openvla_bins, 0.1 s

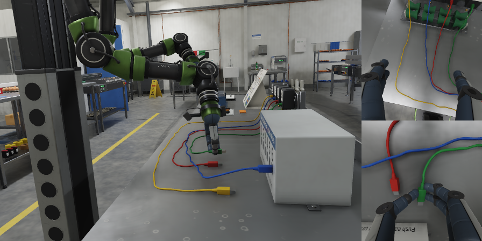R 106 89 894, 13 97 22, 0 -23 97, 8, tips 0 -13 144, 12 12 146, -12 12 146. L 119 -159 1291, 55 82 16, -4 22 -97, 126, tips 0 75 145, 12 -74 147, -12 -74 147. Base. Camera 1160, -6 -98 -20

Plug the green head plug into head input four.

133 124 113 129 127 128 0 128 128 128 128 128 128 128 128 128 128 128 128 128 128 128 255 128 128 128 128 128 128 128 128 128 128 128 128
